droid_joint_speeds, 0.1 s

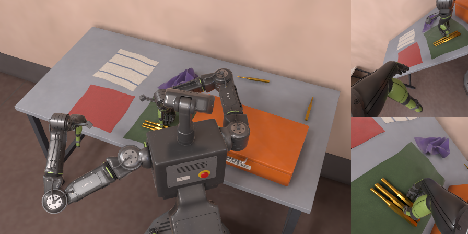R joints 93 12 -103 101 76 -86 120, 415 18 30, -30 16 -94, 82 -46 -34, 26, tips 15 27 124, 21 67 126, 5 67 125, -12 68 122, -27 70 109. L joints 121 111 -80 129 106 -89 2, 271 402 231, 0 0 -100, -94 35 0, 96, tips 15 12 123, 21 -106 124, 4 -106 125, -13 -107 122, -28 -104 102. Torso joints 338. Base. Camera -917 248 1562, 66 -15 -74, -24 -97 -2

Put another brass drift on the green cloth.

[0.19, 0.03, 0.12, 0.05, 0.20, -0.12, -0.05, 0.66, 0.000, -0.019, 0.000, 0.000, 0.020, 0.000, -0.005, 0.020, 0.000, 0.000, 0.020, 0.000, 0.000, 0.019, 0.000, 0.00, 0.01, -0.01, 0.01, -0.01, 0.01, -0.01, 0.00, 0.000, 0.000, 0.000, 0.000, 0.000, 0.000, 0.000, 0.000, 0.000, 0.000, 0.000, 0.000, 0.000, 0.000, 0.000, 0.006, 0.000, 0.000, 0.00]
